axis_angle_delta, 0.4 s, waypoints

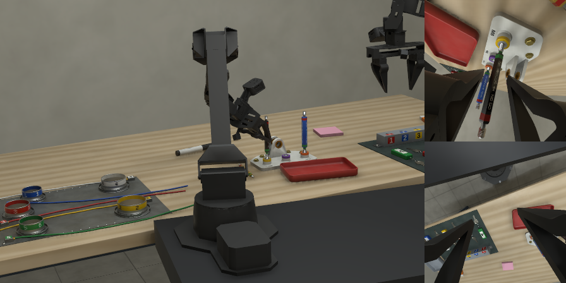R 286 -41 255, -3 -1 -100, -3 100 -1, 66. L 529 226 89, 16 -72 -67, 97 25 -3, 35. Camera -1266 807 638, 93 -22 -28, -25 -97 -4

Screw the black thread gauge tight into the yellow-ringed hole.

right position: 0.0 0.0 0.0
left position: -0.1 -0.3 0.4; rotation: 0.39 0.20 0.90 23.6; gripper: 3.5
